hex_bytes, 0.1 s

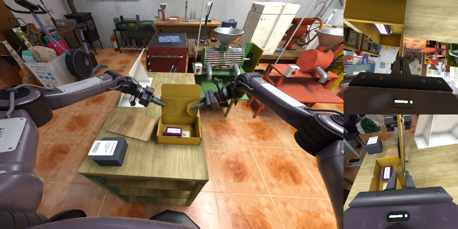R 116 438 483, -86 50 5, 8 4 100, 21. L -45 438 498, 86 50 -10, 10 3 99, 5. Base. Head 9 46. Camera 606, 0 72 69, 100 0 0

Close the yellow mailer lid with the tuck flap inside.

7FD7FA7F8800800800FEE7FC7FE804800800800FFF800800800800800
